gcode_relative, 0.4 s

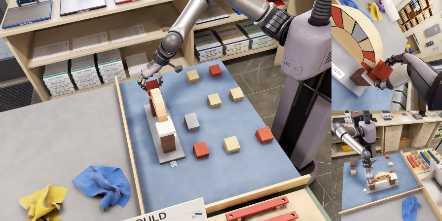R 614 -247 171, -2 -9 -100, 97 -26 0, 49, tips 12 8 105, 20 70 105, 5 70 105, -8 36 46. Base. Camera 898 499 868, -27 -63 -73, -86 49 -10

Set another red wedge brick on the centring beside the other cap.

G91 G1 X-18.4 Y24.2 Z65.3 A0.1 B0.0 C8.3 S60.0
M100 (thumb) -0.1 -3.0 0.1
M100 (index) 0.0 3.9 0.0
M100 (middle) 0.0 3.9 0.0
M100 (ring) 0.0 -1.9 7.0
